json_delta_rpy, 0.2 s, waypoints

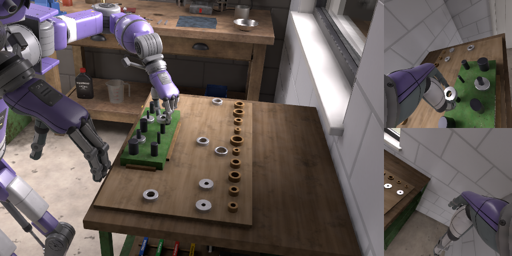R 457 -337 326, 0 0 -100, 100 0 0, 96, tips 15 -12 123, 21 106 124, 4 106 125, -13 107 122. L 445 223 99, 0 0 -100, -77 64 0, 21, tips 15 -22 124, 15 -70 125, 7 -45 63, -10 -42 56. Base. Camera 742 -783 690, -17 84 -51, 97 22 4

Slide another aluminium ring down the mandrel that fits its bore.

{"right": {"position": {"x": 0.2, "y": -0.1, "z": -0.2}}, "left": {"position": {"x": 0.0, "y": 0.0, "z": -10.0}, "rotation": {"roll": 0.1, "pitch": 0.1, "yaw": 0.4}, "grip": 0.06, "thumb": {"thumb_x": 1.2, "thumb_y": -17.7, "thumb_z": -4.0}, "index": {"index_x": 2.3, "index_y": 17.6, "index_z": -4.9}, "middle": {"middle_x": 0.0, "middle_y": 0.0, "middle_z": -0.1}, "ring": {"ring_x": 0.0, "ring_y": 0.0, "ring_z": -0.1}}, "base": {"forward": 0.4, "left": -0.2, "turn_left": 0.0}}
